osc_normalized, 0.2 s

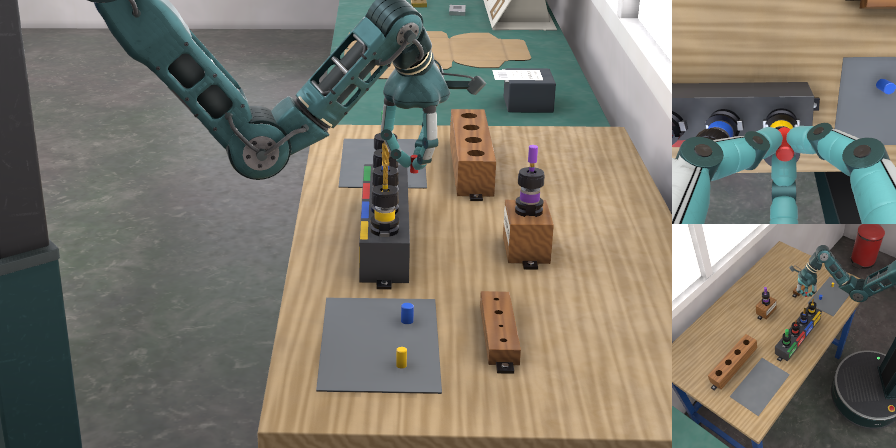R 514 -134 200, -1 -1 -100, -93 -37 1, 6, tips 0 -11 152, 10 6 152, -10 6 152. Base. Camera -518 -1400 849, 52 74 -42, 82 -57 -1

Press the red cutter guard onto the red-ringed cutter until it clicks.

[0.114, 0.247, 0.090, 0.000, 0.000, 0.000, 0.71, 0.000, 0.000, 0.000, 0.000, 0.000, 0.000, 0.000, 0.000, 0.000, 0.000, 0.000, 0.000]
